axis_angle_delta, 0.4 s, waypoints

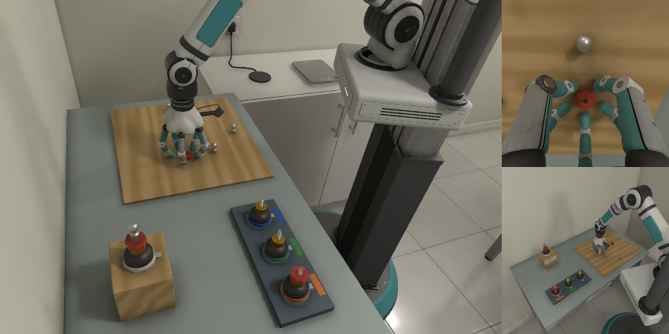R 582 182 29, 0 0 -100, 52 85 -1, 50, tips 0 -33 146, 32 -10 147, 20 27 147, -20 27 146, -32 -10 147. Base. Camera 410 992 668, -2 -77 -64, -100 -5 8

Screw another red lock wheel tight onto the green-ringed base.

position: 0.0 0.0 -0.5; rotation: 0.39 -0.85 -0.34 0.1; gripper: 3.7; thumb: 0.0 0.6 0.0; index: -0.8 0.2 0.0; middle: -0.4 -0.6 0.0; ring: 0.5 -0.6 0.0; little: 0.8 0.2 0.0
base: 0.0 0.0 0.0
